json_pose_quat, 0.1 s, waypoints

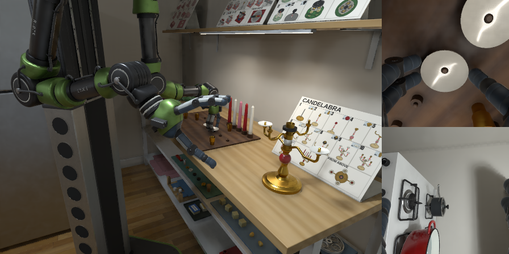R 436 -285 343, 97 -18 -14, 14 -2 99, 126, tips 0 -75 146, 12 74 147, -12 74 147. L 306 541 37, -1 -1 -100, 34 94 -1, 54, tips 0 36 145, 12 -36 146, -12 -35 146. Base. Camera 504 -754 535, -23 90 -36, 97 25 0
{"right": {"position": [0.436, -0.285, 0.343], "rotation": [0.506, 0.579, 0.484, 0.419], "gripper": 0.126, "thumb": [0.000, -0.075, 0.146], "index": [0.012, 0.074, 0.147], "middle": [-0.012, 0.074, 0.147]}, "left": {"position": [0.306, 0.541, 0.037], "rotation": [0.002, -0.171, -0.985, 0.007], "gripper": 0.054, "thumb": [0.000, 0.036, 0.145], "index": [0.012, -0.036, 0.146], "middle": [-0.012, -0.035, 0.146]}, "base": [0.000, 0.000, 0.000]}

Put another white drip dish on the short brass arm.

{"left": {"position": [0.306, 0.541, 0.034], "rotation": [-0.003, -0.171, -0.985, 0.003], "gripper": 0.035, "thumb": [0.000, 0.032, 0.145], "index": [0.012, -0.032, 0.146], "middle": [-0.012, -0.031, 0.146]}}
